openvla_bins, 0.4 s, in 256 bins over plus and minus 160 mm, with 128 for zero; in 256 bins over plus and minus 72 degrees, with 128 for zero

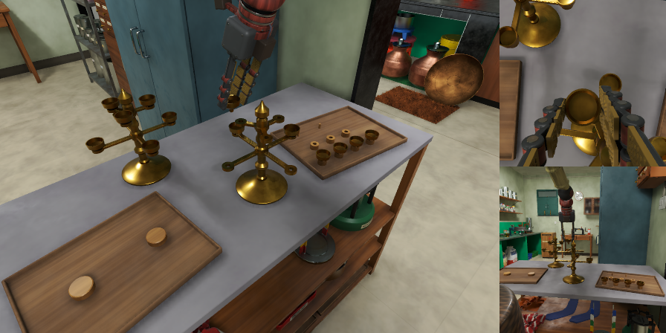R -39 -153 652, -26 56 79, 66 -49 57, 39. Camera 1348, -2 -78 -63

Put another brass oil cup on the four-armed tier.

119 192 116 128 126 127 57
